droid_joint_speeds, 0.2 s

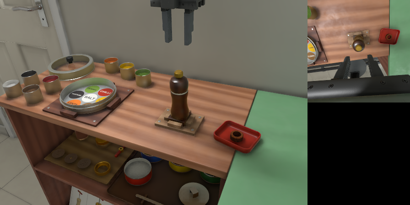R joints -7 29 -37 81 18 76 153, 568 -170 250, 0 0 -100, -7 -100 0, 40. Torso joints 460. Camera 23 -405 462, 72 42 -55, 46 -88 -7

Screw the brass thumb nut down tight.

done
